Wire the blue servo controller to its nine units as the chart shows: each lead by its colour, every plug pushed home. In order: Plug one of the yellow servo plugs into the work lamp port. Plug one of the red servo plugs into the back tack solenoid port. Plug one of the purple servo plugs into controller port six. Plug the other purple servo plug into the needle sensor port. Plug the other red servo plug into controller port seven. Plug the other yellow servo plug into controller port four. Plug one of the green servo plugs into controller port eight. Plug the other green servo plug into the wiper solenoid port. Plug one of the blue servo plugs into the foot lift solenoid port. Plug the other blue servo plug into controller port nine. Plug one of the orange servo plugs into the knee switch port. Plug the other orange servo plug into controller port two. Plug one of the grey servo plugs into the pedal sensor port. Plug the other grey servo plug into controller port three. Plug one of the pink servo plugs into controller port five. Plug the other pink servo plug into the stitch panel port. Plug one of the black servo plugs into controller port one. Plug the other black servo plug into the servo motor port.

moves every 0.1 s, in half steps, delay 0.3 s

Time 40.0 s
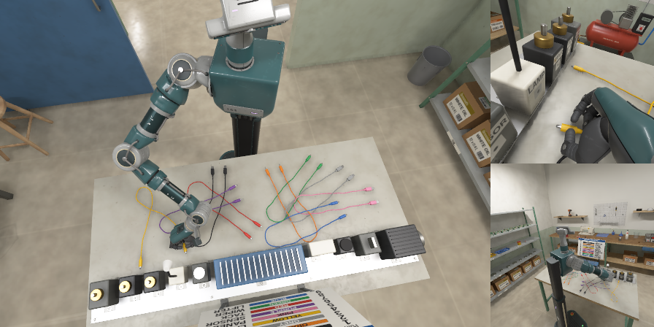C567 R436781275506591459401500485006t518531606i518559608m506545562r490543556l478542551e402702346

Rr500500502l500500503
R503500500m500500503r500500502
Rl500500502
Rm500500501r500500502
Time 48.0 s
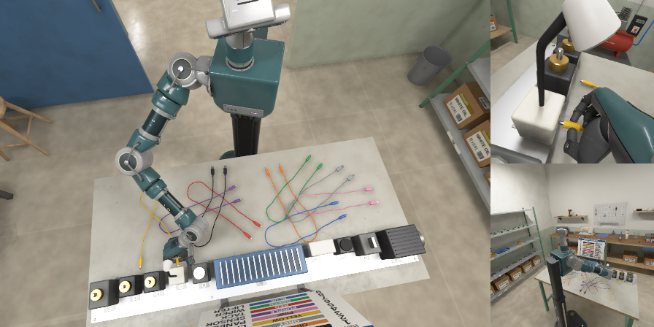C567 R432776262503592460400500492002t515534606i518556608m507545562r490543556l478542551e406700340

Rt502508496i502490494
Rt502509496
R504498499t502510495i502489493
Rt502515491i502484489m500500501r500500501l500500501
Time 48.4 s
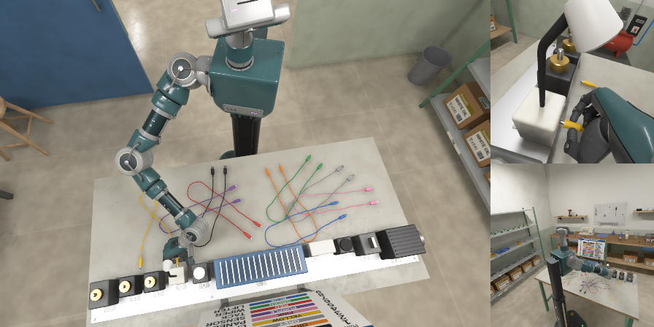C567 R432776261503592460400500492002t515534606i519556608m507545562r490543556l478542551e407700340

Rt503520488i501480486
R509496498500498500500
R508496494t505520488i503479485r500500499
R508496491m500500499
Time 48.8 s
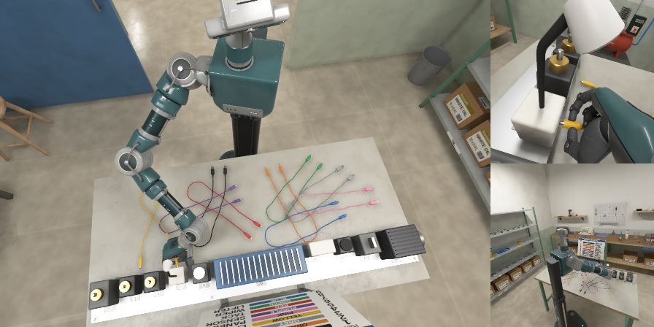C567 R432776261503592460400500492001t515535606i521556608m507545563r490543556l478542551e407700340

R510496487i504479484l501500499
R511494484
R512494483
R512494483
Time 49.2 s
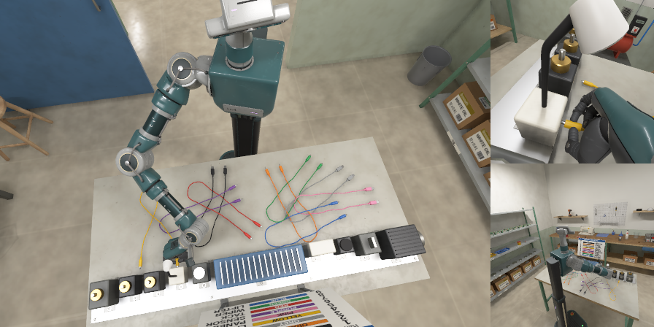C567 R432776261503592461400500492000t514536606i519556608m507545563r490543556l478542551e407700340

R513492480
R515492479
hold
Ri504479485
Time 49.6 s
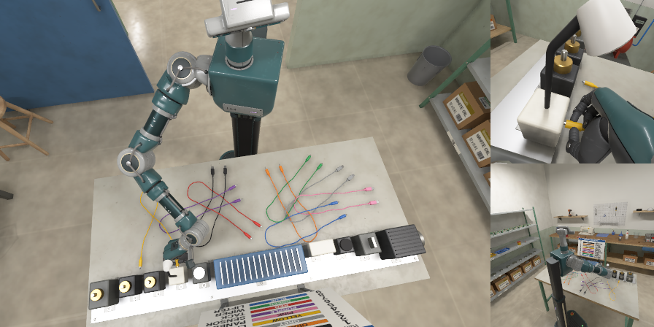C567 R432776259503592461400500492000t513536605i519556608m507545562r490543556l478542551e408700339

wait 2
R510494493
R508496497
R506496501
R504498505t505515492i503483490
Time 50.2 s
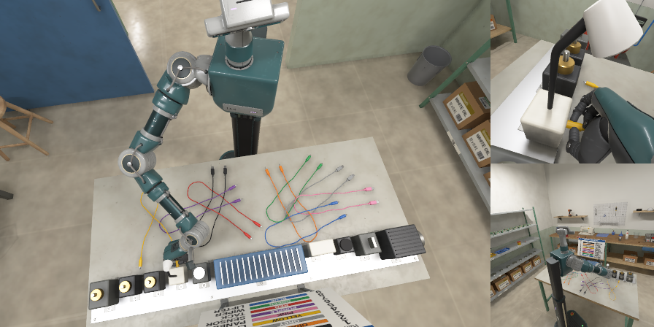C567 R433776259503592461400500492000t513536605i519556608m507545562r490543556l478542551e409701338

Rt502505497i501494497
R505498504t499500500i500501500
Rt499499500
Rt499498500i500501499
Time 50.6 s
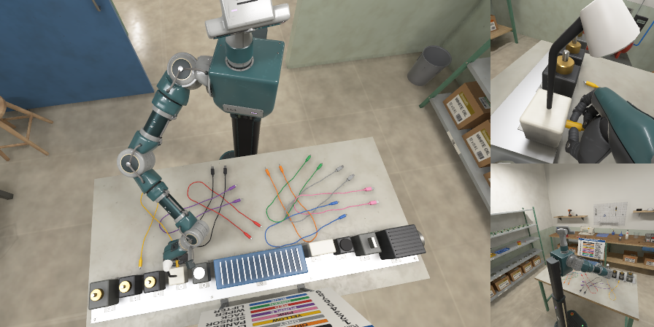C567 R433776259503592460400500492000t514536606i519556608m507545562r490543556l478542551e408701339

Rt500497500i500501500
Rt500495500i499505500m500499502r500499502l500499501
Rt502497500i499505499m500499506r500497503
Rt503499500r500498506l500499504
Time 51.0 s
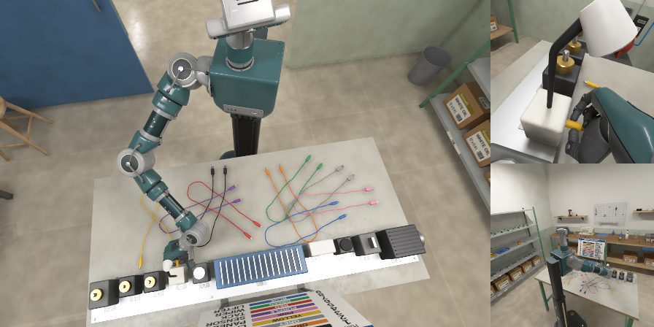C567 R433776259504592460400500491004t513534606i519559608m507545562r490543556l478542551e408700339

Rt504501500i500500499m500500506r500499504l501497505
R501496504i500499500m500500506r500500503l501498506
R500480513r500500502e486486501
R497462522t501499500i500501500m500500503r500500502l500501503
